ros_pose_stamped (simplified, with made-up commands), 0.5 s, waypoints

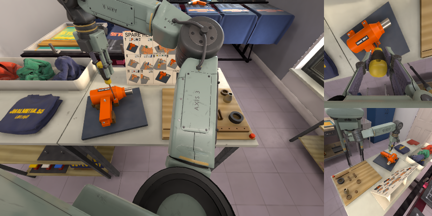R 572 402 236, 1 0 -100, 5 -100 0, 30. Base. Head 20 50. Camera 228 26 536, 60 22 -77, 34 -94 0
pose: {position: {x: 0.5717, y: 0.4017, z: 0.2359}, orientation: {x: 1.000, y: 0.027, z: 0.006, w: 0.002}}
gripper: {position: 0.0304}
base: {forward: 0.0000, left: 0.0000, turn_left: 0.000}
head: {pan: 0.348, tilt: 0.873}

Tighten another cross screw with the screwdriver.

pose: {position: {x: 0.5714, y: 0.3984, z: 0.2308}, orientation: {x: 0.902, y: -0.431, z: 0.008, w: 0.010}}
gripper: {position: 0.0215}
base: {forward: -0.0001, left: -0.0001, turn_left: 0.000}
